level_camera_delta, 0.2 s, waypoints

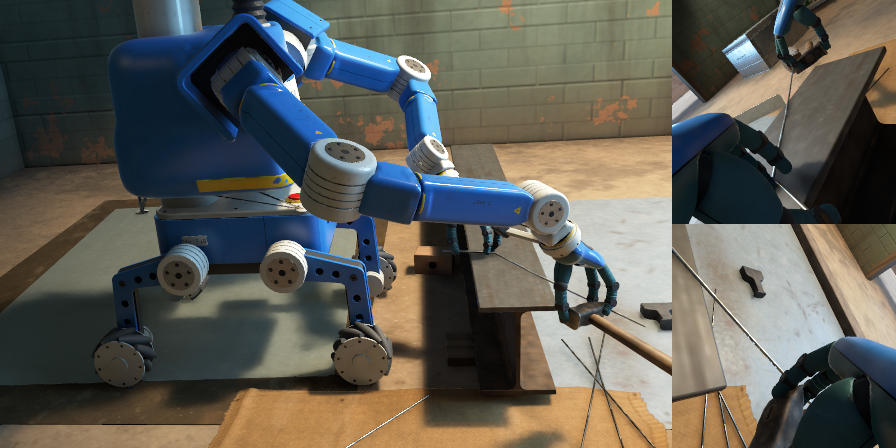R 367 573 1101, -1 99 -12, 88 7 47, 58, tips 15 11 125, 25 79 125, 0 89 126. L 241 574 1417, 4 97 -22, -74 18 64, 48, tips 36 -20 123, 21 -85 126, -3 -82 124. Base. Camera 784, -3 33 94, 100 8 0

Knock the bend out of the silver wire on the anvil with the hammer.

R509501504499497499485t503534493i496483497m504485497 L494528507504506506524t461518498i500500499m508488505 B500500500
